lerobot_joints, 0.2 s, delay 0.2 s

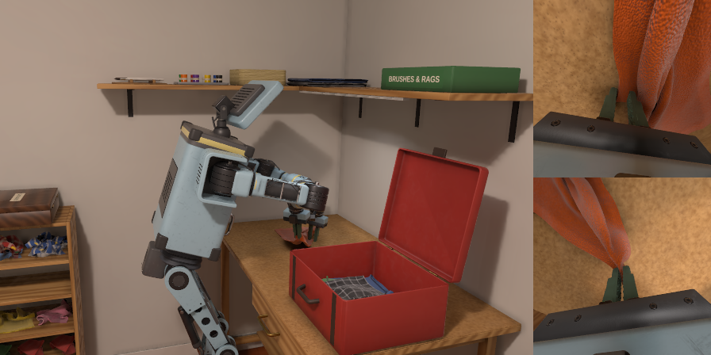R joints 96 9 -99 96 -111 75 46, 424 50 88, 13 11 -99, 70 -71 1, 6. L joints 91 23 -98 64 82 -76 -93, 555 196 14, -8 8 -99, -68 73 11, 20. Torso joints 468. Base. Camera -254 -1802 767, 27 94 -21, 96 -27 2
{"right_j1.pos": 95.5, "right_j2.pos": 8.9, "right_j3.pos": -98.7, "right_j4.pos": 96.0, "right_j5.pos": -111.3, "right_j6.pos": 74.6, "right_j7.pos": 46.2, "right_grip.pos": 5, "left_j1.pos": 91.5, "left_j2.pos": 23.2, "left_j3.pos": -98.5, "left_j4.pos": 64.2, "left_j5.pos": 81.7, "left_j6.pos": -76.2, "left_j7.pos": -93.4, "left_grip.pos": 18, "t1.pos": 468.2, "forward.pos": 0.0, "left.pos": 0.0, "turn_left.pos": 0.0}

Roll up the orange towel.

{"right_j1.pos": 95.6, "right_j2.pos": 8.9, "right_j3.pos": -98.7, "right_j4.pos": 96.0, "right_j5.pos": -111.3, "right_j6.pos": 74.6, "right_j7.pos": 46.3, "right_grip.pos": 5, "left_j1.pos": 91.2, "left_j2.pos": 23.4, "left_j3.pos": -98.4, "left_j4.pos": 64.6, "left_j5.pos": 81.4, "left_j6.pos": -75.5, "left_j7.pos": -93.1, "left_grip.pos": 13, "t1.pos": 468.0, "forward.pos": 0.1, "left.pos": 0.1, "turn_left.pos": 0.0}
